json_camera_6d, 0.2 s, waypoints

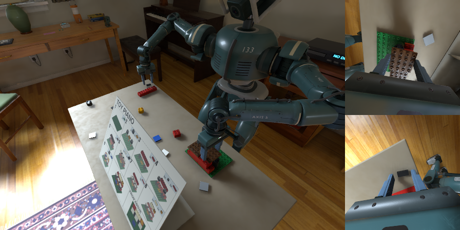R -167 -226 1178, 3 75 66, 92 -28 27, 46. L 145 141 655, 3 74 67, -82 40 -41, 63. Base. Camera 633, -4 -75 -66
{"right": {"position": [-0.167, -0.226, 1.178], "rotation": [-0.388, -0.603, 0.697, 0.921, -0.279, 0.271], "gripper": 0.046}, "left": {"position": [0.145, 0.141, 0.655], "rotation": [0.575, 0.532, -0.622, -0.817, 0.405, -0.410], "gripper": 0.063}, "base": [0.000, 0.000, 0.000]}

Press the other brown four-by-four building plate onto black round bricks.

{"right": {"position": [-0.167, -0.226, 1.178], "rotation": [-0.391, -0.603, 0.695, 0.920, -0.281, 0.274], "gripper": 0.046}, "left": {"position": [0.148, 0.153, 0.660], "rotation": [0.581, 0.525, -0.622, -0.813, 0.408, -0.415], "gripper": 0.050}, "base": [0.000, 0.000, 0.000]}
